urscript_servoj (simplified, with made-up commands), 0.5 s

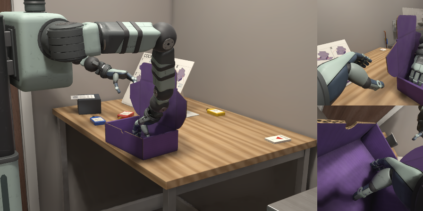R joints 95 6 25 87 -14 -11 -96, 436 5 772, 6 4 -100, -8 100 4, 81, tips 13 -11 103, 18 89 104, 4 89 105, -11 91 102. L joints 104 70 38 105 -12 -16 -58, 491 216 937, 2 -70 -72, -93 26 -28, 64, tips 12 -1 104, 18 -77 105, 3 -78 105, -10 -78 102. Torso joints 760. Base. Camera -357 -1296 1307, 54 81 -25, 83 -55 1
right: servoj([1.6645, 0.1031, 0.4327, 1.5212, -0.2500, -0.1888, -1.6815])
right: rq_move(0)
right: set_thumb([0.013, -0.011, 0.103])
right: set_index([0.018, 0.089, 0.104])
right: set_middle([0.004, 0.089, 0.105])
right: set_ring([-0.011, 0.091, 0.102])
left: servoj([1.8222, 1.2163, 0.6641, 1.8349, -0.2122, -0.2754, -1.0108])
left: rq_move(53)
left: set_thumb([0.012, -0.001, 0.104])
left: set_index([0.018, -0.077, 0.105])
left: set_middle([0.003, -0.078, 0.105])
left: set_ring([-0.010, -0.078, 0.102])
set_torso([0.760])
set_base([0.000, 0.000, 0.0000])

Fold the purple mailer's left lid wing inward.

right: servoj([1.6356, 0.0878, 0.4268, 1.4863, -0.2332, -0.1954, -1.6749])
right: set_thumb([0.013, -0.006, 0.105])
right: set_index([0.018, 0.088, 0.104])
right: set_middle([0.001, 0.094, 0.106])
right: set_ring([-0.011, 0.090, 0.102])
left: servoj([1.6880, 1.1716, 0.7774, 1.8644, -0.2957, 0.0005, -0.7135])
left: rq_move(52)
left: set_thumb([0.013, -0.002, 0.104])
left: set_index([0.018, -0.078, 0.105])
set_torso([0.758])
set_base([0.000, 0.000, -0.0001])
